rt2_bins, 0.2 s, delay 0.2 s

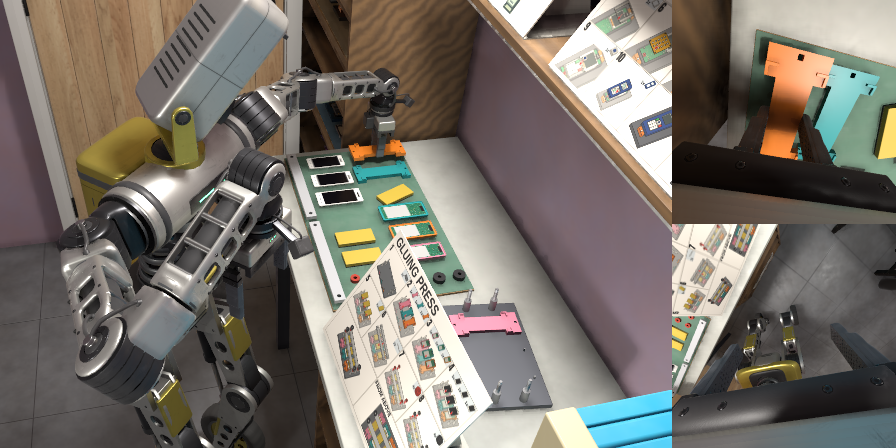R 307 -149 419, 0 0 -100, 0 -100 0, 110. L 104 758 48, 0 0 -100, 67 -74 0, 37. Base. Camera 730 -779 1211, -33 68 -66, 88 47 5

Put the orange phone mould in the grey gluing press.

0 128 128 128 128 128 128 0 154 110 145 129 128 132 188 128 128 128
